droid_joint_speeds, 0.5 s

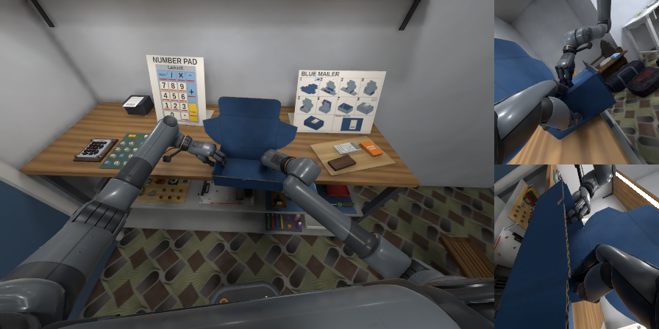R joints 4 38 -31 119 12 -42 -7, 568 -144 903, 55 -11 -83, 58 76 28, 0, tips 10 40 121, 24 51 124, 6 53 126, -14 43 56. L joints 43 28 -24 67 98 -85 -78, 594 81 894, -6 -36 -93, 17 92 -37, 15, tips 17 -48 122, 27 -81 124, 6 -78 125, -13 -41 55. Torso joints 681. Base. Head -6 49. Camera 122 -7 1433, 65 -7 -76, -10 -100 0

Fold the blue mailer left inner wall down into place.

[-0.02, 0.00, 0.00, 0.01, -0.01, 0.00, 0.00, 1.00, 0.000, 0.000, 0.000, 0.000, 0.000, 0.000, 0.000, 0.000, 0.000, 0.000, 0.000, 0.000, -0.02, 0.06, 0.02, 0.23, -0.01, 0.00, 0.20, 1.00, 0.000, 0.000, 0.000, 0.001, -0.006, 0.001, 0.000, 0.000, 0.000, 0.000, 0.000, 0.000, 0.002, 0.000, 0.000, 0.002, 0.00, 0.00]
